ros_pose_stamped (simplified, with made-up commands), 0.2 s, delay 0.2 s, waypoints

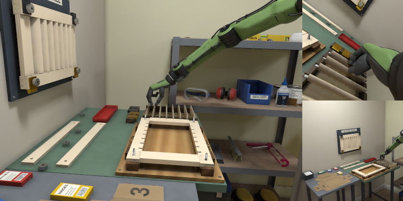R 149 -792 67, 9 -12 -99, 57 -81 15, 8, tips 15 36 124, 23 58 125, 6 58 125, -10 40 66. Base. Camera 1094 -77 364, -77 -60 -23, -62 78 4
pose: {position: {x: 0.1488, y: -0.7923, z: 0.0674}, orientation: {x: 0.951, y: 0.299, z: 0.023, w: 0.073}}
gripper: {position: 0.0078}
thumb: {thumb_x: 0.0153, thumb_y: 0.0355, thumb_z: 0.1242}
index: {index_x: 0.0234, index_y: 0.0584, index_z: 0.1253}
middle: {middle_x: 0.0062, middle_y: 0.0584, middle_z: 0.1254}
ring: {ring_x: -0.0100, ring_y: 0.0402, ring_z: 0.0661}
base: {forward: 0.0000, left: 0.0000, turn_left: 0.000}

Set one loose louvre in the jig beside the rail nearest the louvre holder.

pose: {position: {x: 0.1482, y: -0.7894, z: 0.0495}, orientation: {x: 0.950, y: 0.298, z: 0.027, w: 0.086}}
thumb: {thumb_x: 0.0154, thumb_y: 0.0353, thumb_z: 0.1243}
index: {index_x: 0.0235, index_y: 0.0578, index_z: 0.1258}
middle: {middle_x: 0.0061, middle_y: 0.0586, middle_z: 0.1255}
ring: {ring_x: -0.0100, ring_y: 0.0400, ring_z: 0.0662}
base: {forward: 0.0001, left: 0.0000, turn_left: -0.001}
